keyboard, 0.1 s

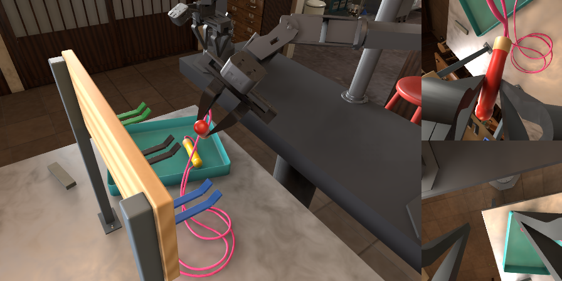R 9 343 824, 7 100 4, 56 0 -83, 66. L -2 308 407, -61 77 -21, 75 47 -46, 22. Camera 1373, 2 64 77, 100 -2 0

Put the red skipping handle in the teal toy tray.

L> a6 f15 w14 i3 q2 l1 x10
